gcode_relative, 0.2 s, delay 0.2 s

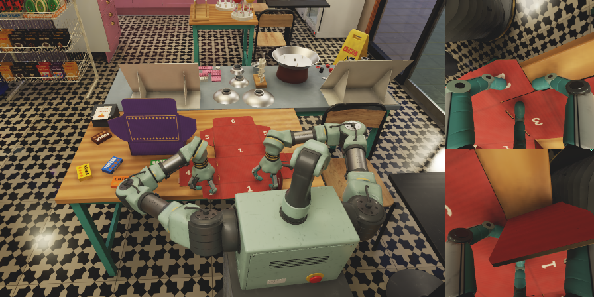R 448 -74 3, 0 1 -100, -65 76 0, 47, tips 0 -31 133, 27 16 133, -27 17 133. L 437 195 3, 0 -14 -99, -1 99 -14, 46, tips 0 31 133, 27 -16 133, -27 -15 133. Base. Camera -390 232 985, 73 -9 -67, -11 -99 1

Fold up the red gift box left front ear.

T1 G91 G1 X0.1 Y0.1 Z-0.3 A0.0 B0.0 C0.0 S49.3
T2 G91 G1 X-0.1 Y-2.6 Z0.7 A0.0 B0.0 C0.0 S46.5
